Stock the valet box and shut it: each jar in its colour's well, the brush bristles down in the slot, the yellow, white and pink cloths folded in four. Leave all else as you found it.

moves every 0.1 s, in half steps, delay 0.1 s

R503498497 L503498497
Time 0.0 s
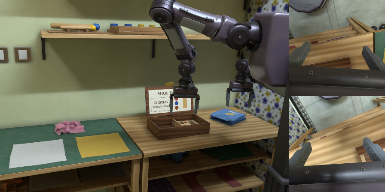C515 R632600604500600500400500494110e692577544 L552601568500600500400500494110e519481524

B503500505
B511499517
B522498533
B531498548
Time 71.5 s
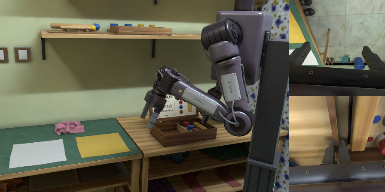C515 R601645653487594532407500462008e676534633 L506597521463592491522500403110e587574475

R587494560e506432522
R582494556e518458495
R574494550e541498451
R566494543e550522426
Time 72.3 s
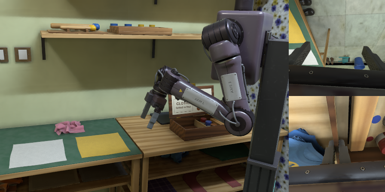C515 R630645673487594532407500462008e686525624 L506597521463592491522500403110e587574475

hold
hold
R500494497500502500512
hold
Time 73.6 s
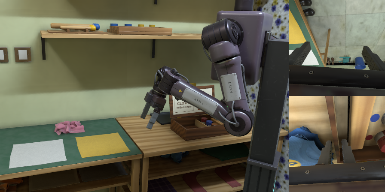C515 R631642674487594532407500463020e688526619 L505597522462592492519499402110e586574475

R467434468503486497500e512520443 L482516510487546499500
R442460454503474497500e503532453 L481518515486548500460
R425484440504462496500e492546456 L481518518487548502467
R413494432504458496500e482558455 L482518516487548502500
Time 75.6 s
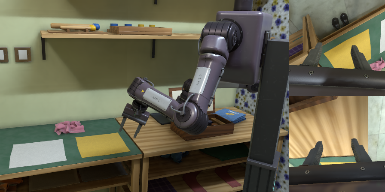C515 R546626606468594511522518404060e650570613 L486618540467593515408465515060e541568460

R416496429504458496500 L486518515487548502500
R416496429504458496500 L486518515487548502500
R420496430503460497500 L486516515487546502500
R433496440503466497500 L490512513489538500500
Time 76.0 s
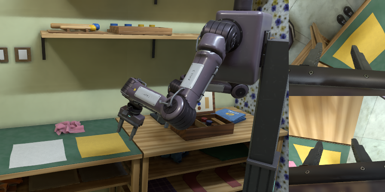C515 R527625590469595503551520417060e627576607 L482623543472595516420468551060e531563461

R451496456501474499500 L496508510492526500500
R475496477500486500500 L500502506497514500500
R496498493
hold
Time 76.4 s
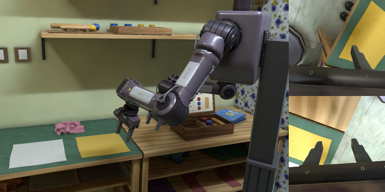C515 R515625580471596499567520428060e613577603 L480625545475596516433472568060e527562463

hold
hold
hold
R502500504
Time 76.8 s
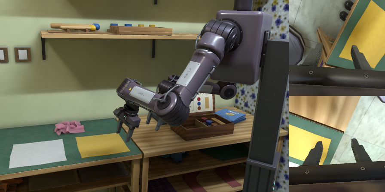C515 R515625580471596499567520429060e613577603 L480625545475596516433471569060e527562463

L501498501
hold
R504498501
hold
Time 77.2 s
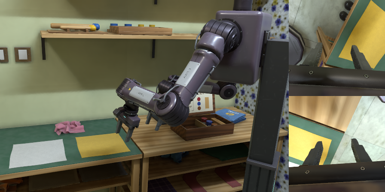C515 R515625580471596499567520429060e613577603 L480625545475596516433471569060e527562463

hold
B501503498
B506510490
B513520480
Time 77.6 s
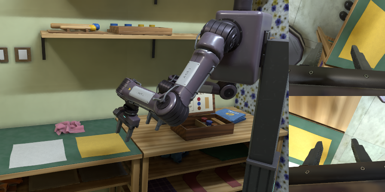C515 R515625581470596499567520428060e613577603 L480625546475596516434471569060e526562463

B520530470
B525539462
B530546455
B533550450
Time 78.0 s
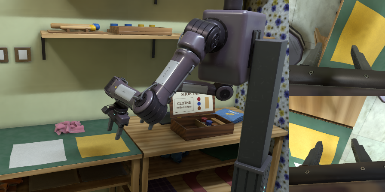C515 R505625583470596502559520422060e606577596 L466625552477596519441471575060e508562465

B535552447
B535552446
B534551448
B531547452
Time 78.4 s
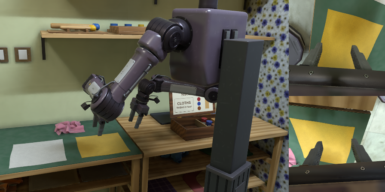C515 R489625588471596507546520413060e592577585 L446625563481596522454471584060e474562471

B527541458
B522533466
B516525475
B509515485
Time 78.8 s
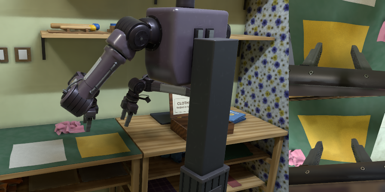C515 R478625593473596510535520409060e579577578 L432625574484596524464471589060e447562480

hold
hold
hold
hold
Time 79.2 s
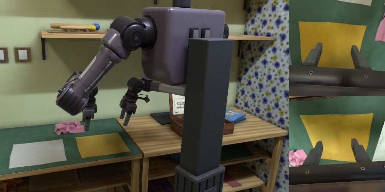C515 R478625594472596511534520408060e577577576 L431625575484596525466471589060e442562482

hold
hold
hold
hold
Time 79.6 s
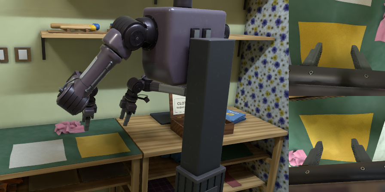C515 R477625594473596510534520408060e576577576 L431625576484596525465471589060e442562482

hold
hold
R496522507497500492500 L500522508493500496500
R486548515494500483500 L493548519484500491500
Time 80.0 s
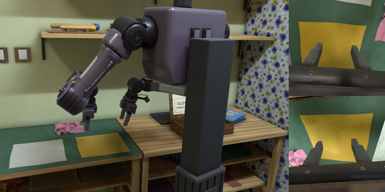C515 R477626594473596510534519408060e576577576 L431625576484596524465472589060e442562482

R479568522491500478500 L490568529480500486500
R479576525491500475500 L490578531477500484500
R482570522489500473500 L494572527476502485500
R489558514491500475500 L498558520478502488500
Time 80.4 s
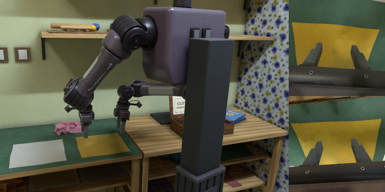C515 R472641599491600503536507407060e563574580 L428641582495600508464491593060e443563498

R495550509 L500550511488500492500
R499548504500500497500 L500546506
R503542503 L501540501499500501500
R501532501 L501532499
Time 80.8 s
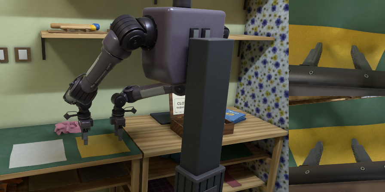C515 R470652601500600500537500407060e551568583 L428651585500600500464500593060e445561512

R501524501 L501524499
R501516501 L500516500
R503508500 L500508500
hold
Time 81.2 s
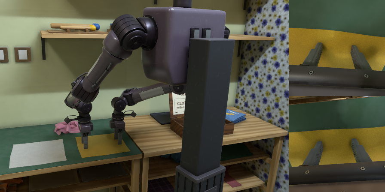C515 R470657601500600500537500407060e549567584 L427657585500600500464500593060e446561514

hold
R506504500500502500490 L500504497500500500490
R508504500500502500490 L500502497500500500490
R508504500500500500490 L497502497500498500490
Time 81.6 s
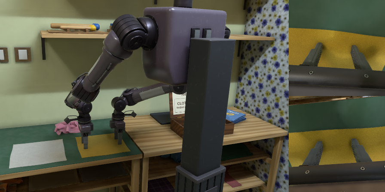C515 R470657601500600500536500407060e548567584 L427657585500600500464500593060e446561515

R510504501
R510504501500500500490 L496504496500500500490
R510504501501500499490 L497504494500500500490
R508504500501500499490 L500504494499500501490
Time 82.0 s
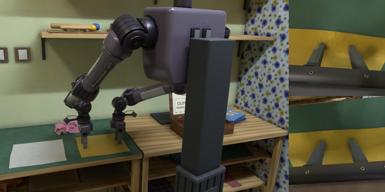C515 R471657601499600500536500407048e549567584 L427657585500600500464500593050e446561515

R506504500500500500490 L500504494499500501490
R504504501500500500490 L501504496500500500490
R503504500500500500490 L503502497500500500490
R503504500500500500490 L504504496500500500490
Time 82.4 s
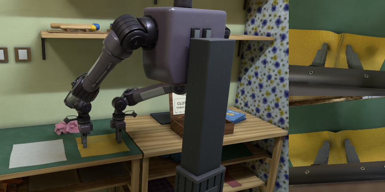C515 R471657601499600500536500407024e549567584 L427657585500600500464500593032e446561515

R501504499500500500490 L506504497500500500490
R501504499500500500490 L506504497500500500490
R501504499500500500494 L506504500500500500490
R501504499500500500494 L504502498500500500491
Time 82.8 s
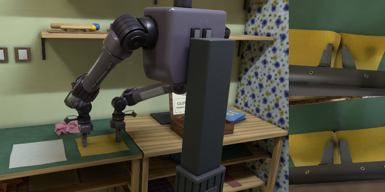C515 R470657601500600500536500407006e549567584 L427657585500600500464500593013e446561515

L504504498500500500494
R503504497 L504504498500500500495
hold
hold
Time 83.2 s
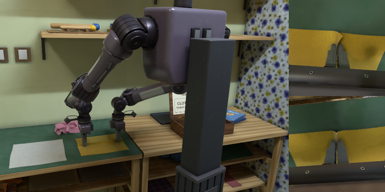C515 R470657601500600500536500407003e548567584 L427657585499600500464500593003e446561515

R503476497502500507500 L504474498506500503500
R503446497503500511500 L506444500510500507500
R509418505505500515495 L510418507513500510500
R516408518506500517500 L520408519514500508500
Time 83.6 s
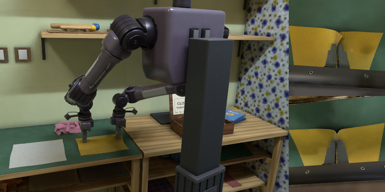C515 R470652602496600502536503407003e553569584 L427652585497600503464496593002e444562509

R532422544509500514500 L534420543516500507500
R543442568512500511500 L544442567516498504500
R549460585510500507500 L549462582511500500500
R552472588509500503500 L552472588508500500500
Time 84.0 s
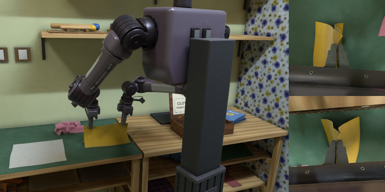C515 R477634612485598509536514408002e565573584 L435634596492598516464482592002e445563507

R552478588509500503500 L552476588508500500500
R553476586510500504500 L553476583508500500500
R553474583510500504500 L553474581508500500500
R552476579509500503500 L552474579508500500500
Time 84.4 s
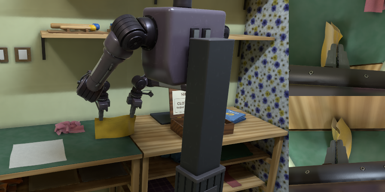C515 R488629632482597516535521409002e573572589 L446629616493597522464477590002e449561520

R543480568506500503500 L544480567508500500500
R531486551506500503500 L531486549
R515492525 L515492525503500500500
hold
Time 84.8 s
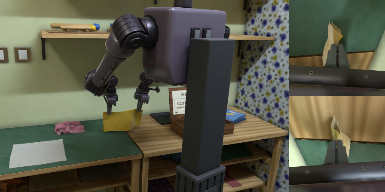C515 R496626645480596519535525410002e579570594 L454626628493596526464473589002e454558531

hold
R500498494
hold
hold
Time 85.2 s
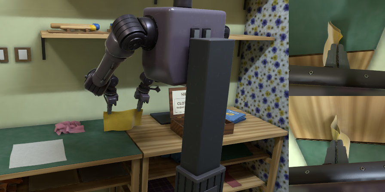C515 R497626646481596520535526410002e580570594 L455626629493596526464473589002e455558532

L501498496
hold
hold
R500498494
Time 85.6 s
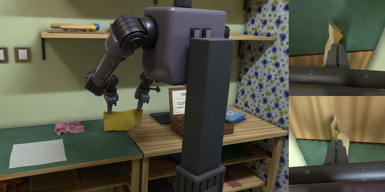C515 R497626646481596520535526410002e580570594 L455626629493596526464473589002e455558531

hold
hold
hold
hold
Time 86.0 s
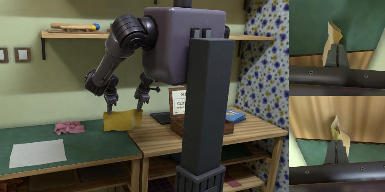C515 R497626646481596520535526410002e580570594 L455626629493596526464473589002e455558531

hold
B499499500
B495493500
B486483500
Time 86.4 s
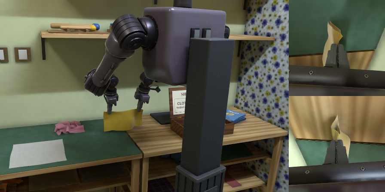C515 R497626646481596520535526410002e580570594 L455626629493596526464473589002e455558531

B477471500
B469462500
B465457500
B464456500
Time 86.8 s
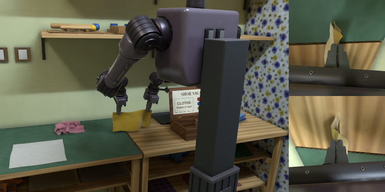C515 R514626644481596520535526410002e595570593 L472626628493596527464473589002e469558530

R497498500 B467460500
B474468500
B483478500
B493490500
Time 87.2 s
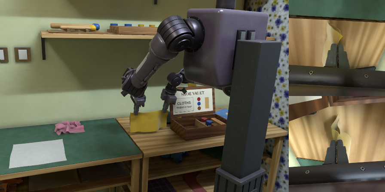C515 R537626644480596520535526410002e617570592 L495625627492596526464473589002e492558530

hold
hold
hold
hold
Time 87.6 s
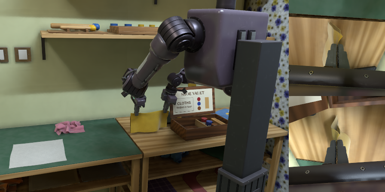C515 R536626644481596520535526410002e619570592 L493626627493596526464473589002e495558530

hold
hold
hold
hold
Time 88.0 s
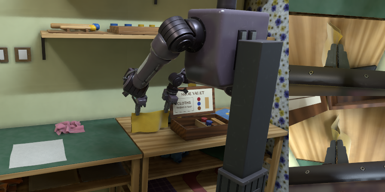C515 R538626644480596520535526410002e620570592 L495626627493596527464473589002e495558529

hold
R500498497
hold
hold
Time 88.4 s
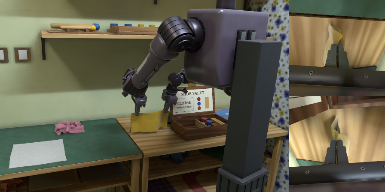C515 R537626644481596520535526410002e620570592 L495626627493596526464473589002e495558530

hold
hold
hold
R504520482 L505520480
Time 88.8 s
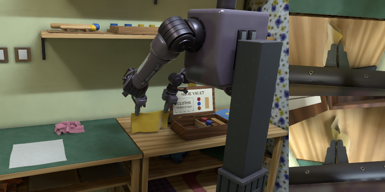C515 R537626644481596520535526410002e620570592 L495626627493596526464473589002e495558529

R509542464 L512542461503500500500
R516550454507500504500 L517552450507500501500
R518548449514500505500 L518550449513500504500
R522550444516498507500 L522552444517500505500
